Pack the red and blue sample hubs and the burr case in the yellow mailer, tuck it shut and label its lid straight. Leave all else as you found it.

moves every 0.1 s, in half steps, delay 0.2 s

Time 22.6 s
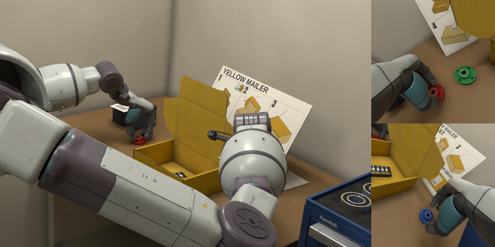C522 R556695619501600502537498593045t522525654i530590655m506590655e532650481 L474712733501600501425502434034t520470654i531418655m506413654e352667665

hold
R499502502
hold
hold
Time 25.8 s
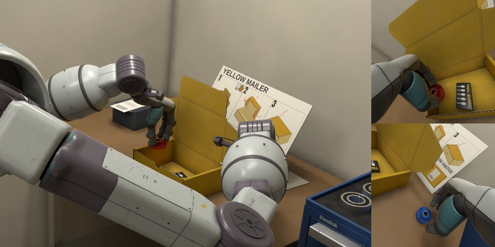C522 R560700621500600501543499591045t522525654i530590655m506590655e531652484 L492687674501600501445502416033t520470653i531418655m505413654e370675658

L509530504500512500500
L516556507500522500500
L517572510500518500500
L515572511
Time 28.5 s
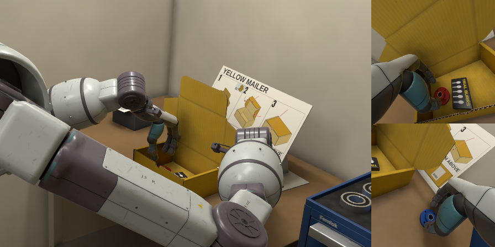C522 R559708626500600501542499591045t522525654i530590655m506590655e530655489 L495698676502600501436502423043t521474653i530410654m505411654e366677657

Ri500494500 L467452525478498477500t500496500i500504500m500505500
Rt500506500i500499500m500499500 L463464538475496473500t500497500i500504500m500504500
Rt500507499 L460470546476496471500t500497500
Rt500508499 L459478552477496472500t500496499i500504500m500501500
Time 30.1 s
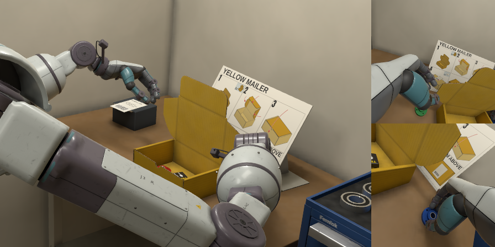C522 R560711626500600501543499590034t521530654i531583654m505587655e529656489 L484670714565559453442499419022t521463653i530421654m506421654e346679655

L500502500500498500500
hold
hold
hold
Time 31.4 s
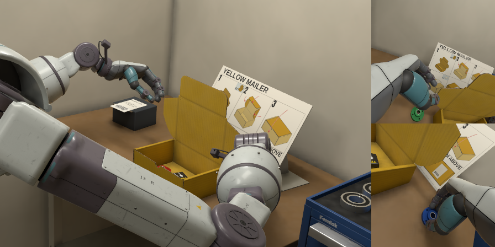C522 R559711626500600502543499590034t521531653i531583655m505587655e529656488 L486670715567557453443500418022t521463653i530421654m506421654e348680655

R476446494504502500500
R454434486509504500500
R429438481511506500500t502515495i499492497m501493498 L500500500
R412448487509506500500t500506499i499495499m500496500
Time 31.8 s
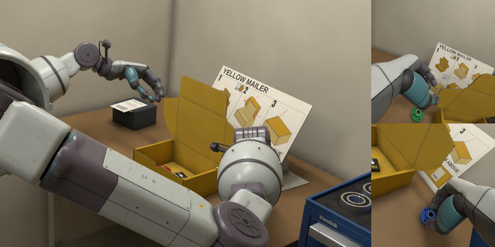C522 R558704626500600503543498590013t522545650i530574652m505582653e530654487 L486670715567557453443500418022t521463653i530421654m506421654e348680655

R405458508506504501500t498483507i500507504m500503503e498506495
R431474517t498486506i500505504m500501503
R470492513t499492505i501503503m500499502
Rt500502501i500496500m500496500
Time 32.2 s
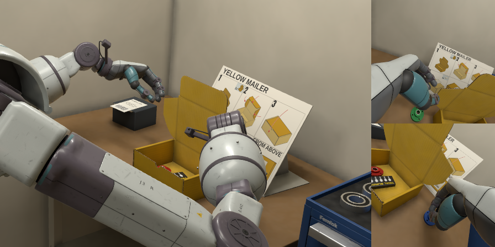C522 R541693624501600510547491588000t522553648i529570652m506576652e530655481 L486670715567557453443500418022t521463653i530421654m506421654e348680655

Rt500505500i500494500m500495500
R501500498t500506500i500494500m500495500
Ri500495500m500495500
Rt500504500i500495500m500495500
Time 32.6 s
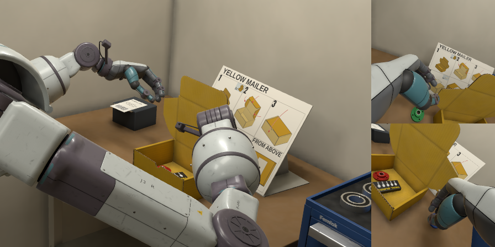C522 R537692625500600509546492588007t521545653i530571655m506574654e530655482 L486670715567557453443500418022t521463653i530421654m506421654e348680655

R510506493500508500500t500494500i500506500m500503500
R526514481497522501500t500489500i500507499m500507500 L500500500
R544518476495534502500t500487500i500514500m500511500
R556514483493538501500t500487500i500513500m500511500
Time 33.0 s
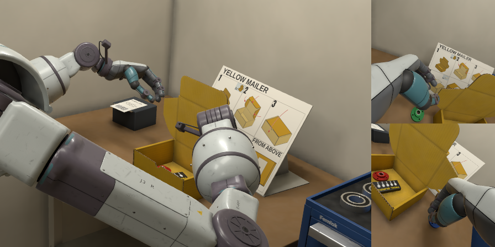C522 R538692625500600509548492587000t521549653i530567655m506570654e530655482 L486670715567557453443500418022t521463653i530421654m506421654e348680655

R557520504491536500500t500488500i500513500m500512500
R552528530489532500500t500489500i500511500m500511500
R536528536491524500500m500507500e497504565
R518514523
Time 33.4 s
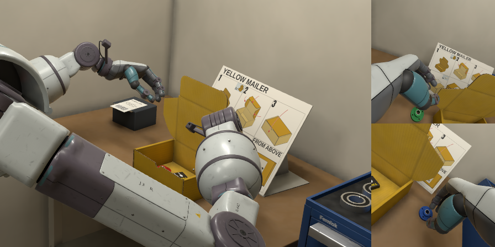C522 R548695622501600505569496573030t521533653i530583655m506583654e529657485 L486669715567557453443500418022t521463653i530421654m506421654e348680655

R505504504499504497500
hold
hold
R502522510
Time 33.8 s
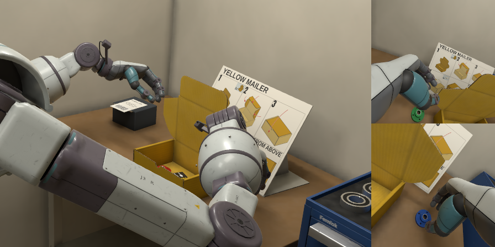C522 R553699627500600501576499565044t521526653i530590655m506590654e528658493 L486670715567557453443500418022t521463653i530421654m506421654e348680655

R503546517
R501552513
R501540507
R499532502
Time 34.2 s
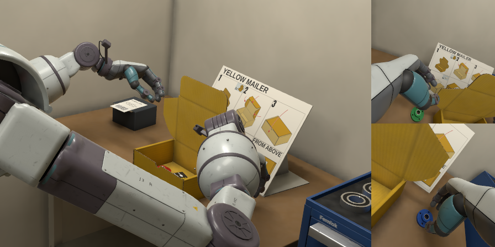C522 R553705628501600501576499565044t521526653i530590655m506590654e526661495 L486670715567557453443500418022t521463653i530421654m506421654e348680655

R500530500
R500518500
R500508500
Rt500503500i500499500m500498500
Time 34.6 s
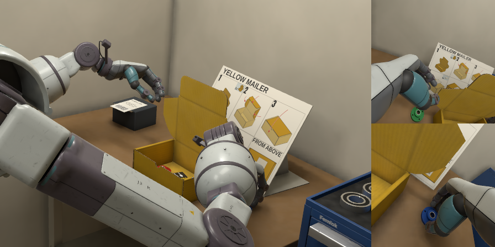C522 R554711629501600501576499565044t521526653i530590655m506590654e525663495 L486670715567557453443500418022t521463653i530421654m506421654e348680655

Rt500507500m500495500
Rt500506500
Rt501506500m500501500
Rt501506500
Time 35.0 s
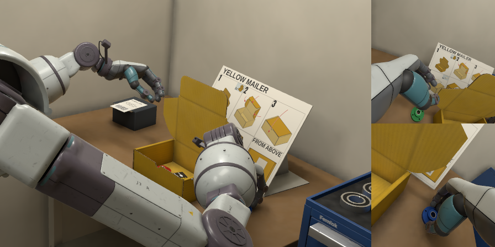C522 R553711629501600501576499565042t521527654i530590655m506589655e525663495 L486670715567557453443500418022t521463653i530421654m506421654e348680655

hold
Rt501506500
Rt500507500
hold
Rt500506499
Rt501502499i500499500
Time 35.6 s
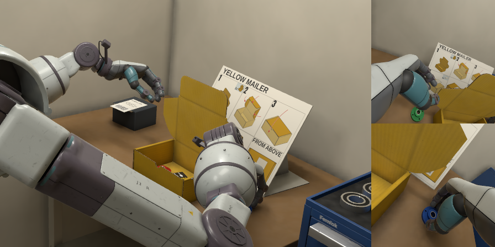C522 R553711629501600501576499565037t521533654i530590655m506590655e525663495 L486670715567557453443500418022t521463653i530421654m506421654e348680655

Rt502511497i500493499m500496499
Rt502520494i500487497m500492498
Rt503528491i500483495m500490497
Ri500484496
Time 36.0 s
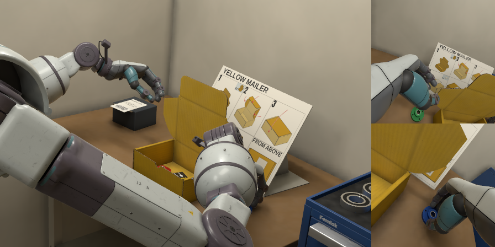C522 R553711629501600501576499565035t521534653i530587655m506590655e525663495 L486670715567557453443500418022t521463653i530421654m506421654e348680655

hold
R500508500i499484496
hold
hold
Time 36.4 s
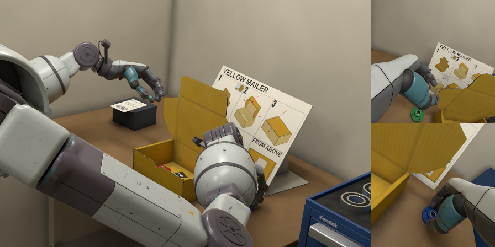C522 R553711629501600501576499565034t520534653i530587654m505590655e525663495 L486670715567557453443500418022t521463653i530421654m506421654e348680655

R500502500
R501496498
R500484500
R498470499e510482498
R490446493502498505500
R479428484507494510500
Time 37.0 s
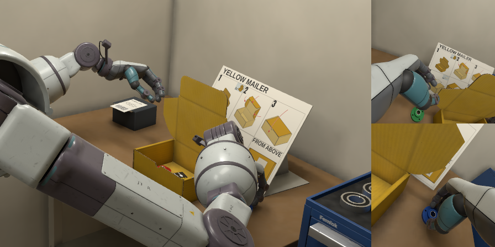C522 R553709629501600501576499565034t520534653i530587655m505590655e525663495 L486670715567557453443500418022t521463653i530421654m506421654e348680655

R456426476508490510500
R437436474508488510500
R420450497505486509500e507492485
R412462524501484507500e503494517
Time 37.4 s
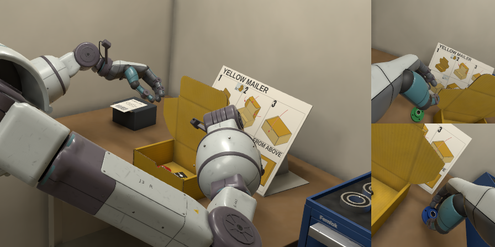C522 R546695625495600505573500569034t520534653i530587655m505590655e528659490 L486670715567557453443500418022t521463653i530421654m506421654e348680655

R412472550501480503500e498500548
R418478566498478499500e495502566
R423486575496478494500e493500580
R430492578495476491500e492496586
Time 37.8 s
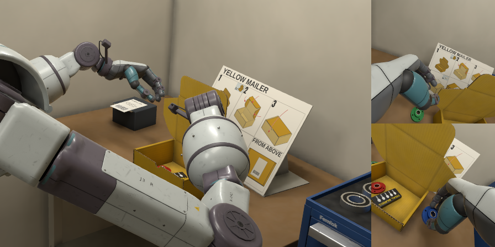C522 R529687631492599507564500577034t520534653i530587655m505590655e528658492 L486670715567557453443500418022t521463653i530421654m506421654e348680655

R440506574494476489500e489496578
R454520563494480489500e488498567
R474514539497488492500
hold
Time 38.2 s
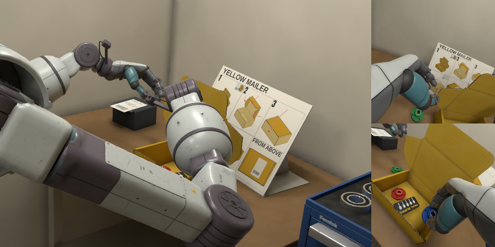C522 R515688646498600501550500587034t520534653i530587655m505590655e526657509 L486670715567557453443500418022t521463653i530421654m506421654e348680655

hold
R502500496502500501500
R501506498
R508528501
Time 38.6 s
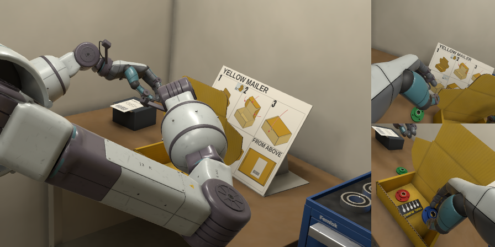C522 R513689649501600501547499588034t520534653i530587655m505590655e525657515 L486670715567557453443500418022t521463653i530421654m506421654e348680655

R516552503500498500500
R518566504
R515566507
R510556507
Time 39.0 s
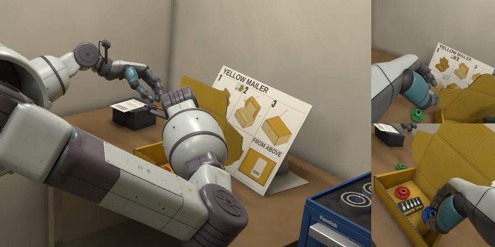C522 R515696650501600501546499589034t520534653i530587655m505590655e524659513 L486670715567557453443500418022t521463653i530421654m506421654e348680655

R505546504e493512497
R502536501
R500530500t504527492
R500520500t503519495i499488497m501493498
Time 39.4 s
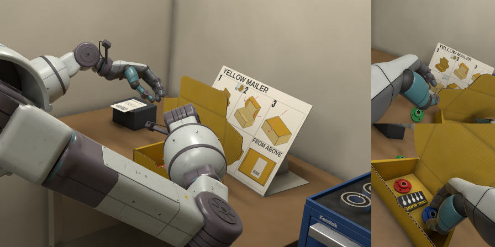C522 R517707651500600501546499589034t520534653i530587655m505590655e521664513 L486670715567557453443500418022t521463653i530421654m506421654e348680655

R500506500t502504498i499496499m501496499
Rt501493500i499502500m501499500
Rt501492500i499503500m501500500
Rt500491500
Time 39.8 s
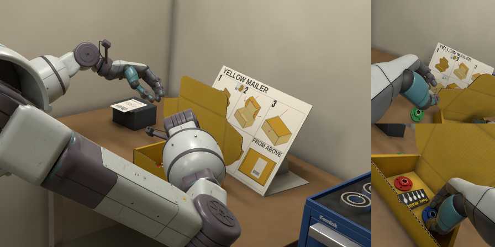C522 R517710651501600501546499589035t521533653i530587654m506590655e521665512 L486670715567557453443500418022t521463653i530421654m506421654e348680655

Rt500492501
Rt500493500
hold
Rt500501500m499499500
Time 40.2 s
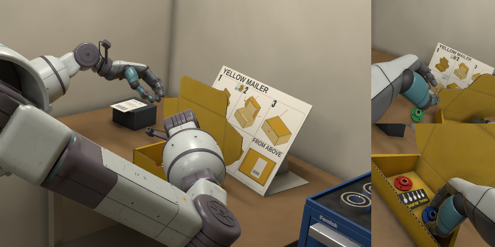C522 R517710651501600501546499589045t521525653i529590654m506590655e521665512 L486670715567557453443500418022t521463653i530421654m506421654e348680655

Rt500503500i501500500
hold
Rt500502500
R500498500t500503500i500499500
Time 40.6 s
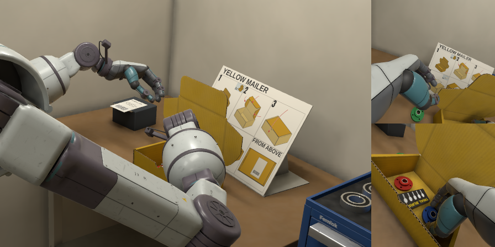C522 R517710651501600501546499589045t521525653i530590654m505590655e521665512 L486670715567557453443500418022t521463653i530421654m506421654e348680655

R498476499t501506499i500496499m501498499
R496448498
R492420494t500499500i500501500m501500500
R485408489t499498501i500501501m500499501e521464503
R483400490503504497500t499502501i500498501m500496501e521464503
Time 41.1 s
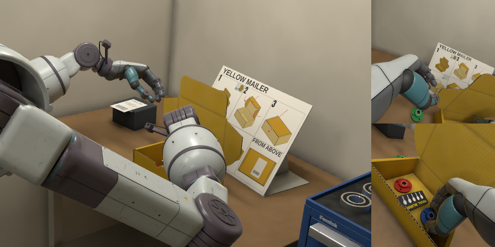C522 R517705651501600501546499589038t522530652i530587654m506589654e522663512 L486670715567557453443500418022t521463653i530421654m506421654e348680655

R481396494508508493500t500507500i500493500m500492500e516468507
R479396504511510490500t500510500i500490500m500494500e512474516
R481396513511512490500t500505500i500495500m500494500e508472530
R484398521511514490500t500503500i500496500m500495500e504470541
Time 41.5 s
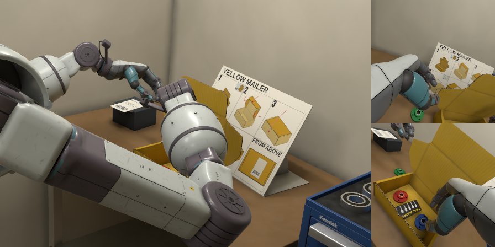C522 R513685648503600504548494587034t521531653i530585655m506585655e525657513 L486670715567557453443500418022t521463653i530421654m506421654e348680655

R488398527511516490500m500499500e502466549
R490400533511516490500t501507498i499494499m500498499e499464556
R496404538510516492500t500502500i500498500m500499500e496460562
R508406545510516493500t500503499i500498499m500498499e495456566
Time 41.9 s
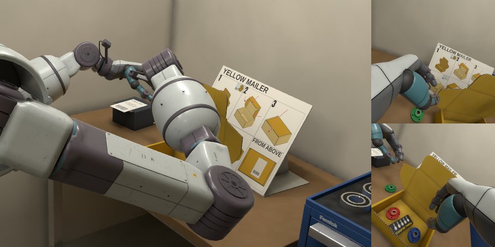C522 R510661653512598514557482580021t522537653i530578654m506579655e526649523 L486670715567557453443500418022t521463653i530421654m506421654e348680655

R519412550508516493500t500507498i500496499m500496499e492454567
R531420558507518494500t500498500i500501500m499500500e490452566
R539430564509518495500t500501500i500499500m500499500e487452564
R541456565506516496500t499495502i500504501m500502501e483464558
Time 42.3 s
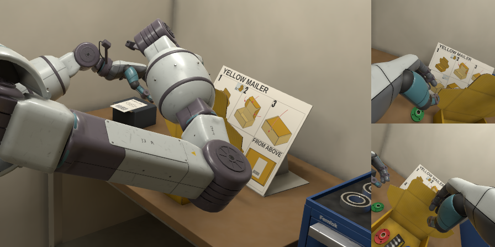C522 R512644662518597518564475573014t522542652i530575653m506577654e525642533 L486670715567557453443500418022t521463653i530421654m506421654e348680655

R539480559506514496500i500502501e482476549
R525494537
R511500514
R503500499501500498500
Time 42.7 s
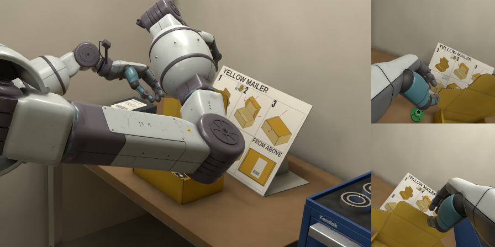C522 R520633675522596519572471563017t521539653i530577654m506577654e522634546 L486670715567557453443500418022t521463653i530421654m506421654e348680655

hold
hold
R499502502
hold
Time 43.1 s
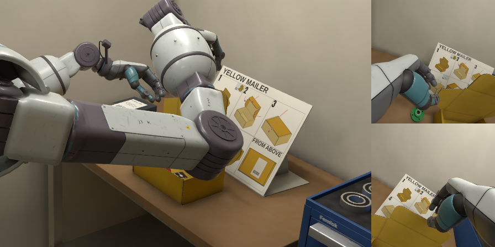C522 R521633677523595520572469562018t521538653i530577655m506577655e521633547 L486670715567557453443500418022t521463653i530421654m506421654e348680655

R500508500t500502500i500499500
R500522500t501505499i500497499m500499499
R500534500t500502500i500498500m500499500
R502538501t500502500i500499500
